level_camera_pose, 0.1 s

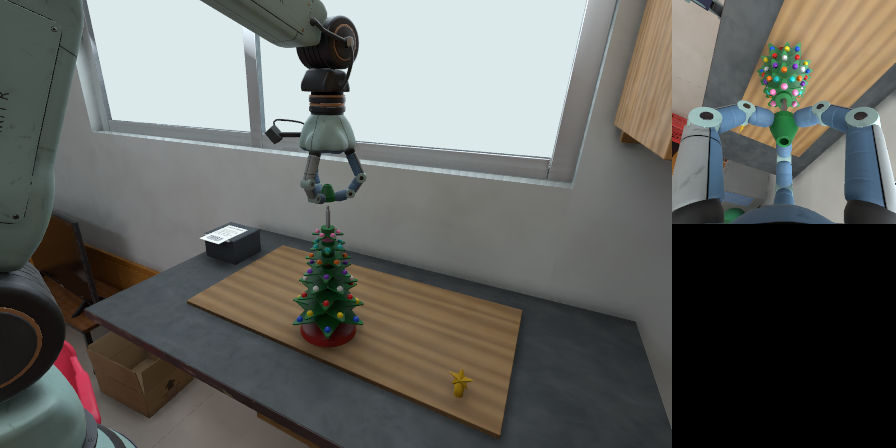R -15 195 615, -1 100 -1, 51 1 86, 24, tips 0 -20 131, 17 10 132, -17 10 132. Base. Camera 482, 0 36 93, 100 0 0
R496549404499600499551501586024t500500500i500500500m500500500 B500500500

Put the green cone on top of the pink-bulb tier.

R496550403499600499550501586009t500504497i492498496m509496495
